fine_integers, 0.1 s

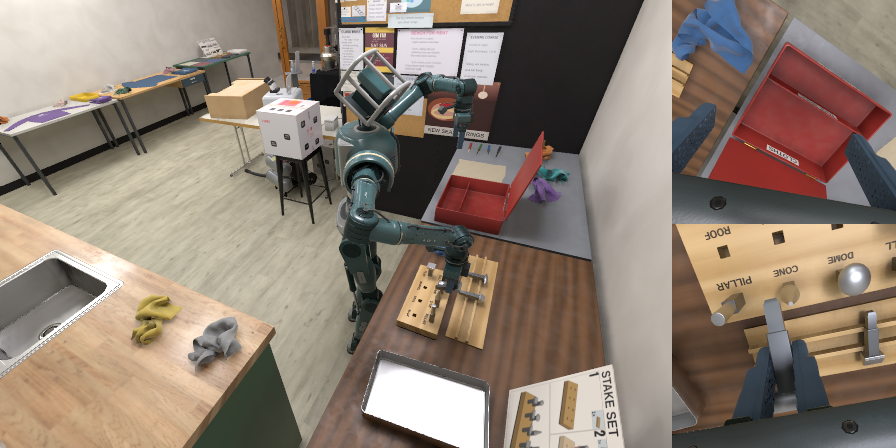R 333 -480 167, 0 -2 -100, 33 95 -1, 16. L 402 107 428, 0 0 -100, 0 100 0, 110. Base. Camera 121 -1238 1005, -16 78 -61, 99 14 -7
33348,-47975,16665,5195,30930,-227,1568,40229,10703,42785,-6,-31413,0,11000,0,0,0

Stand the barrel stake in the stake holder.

31412,-47446,17082,5018,29746,-497,0,40239,10723,42781,-6,-31420,5,11000,-1,0,0
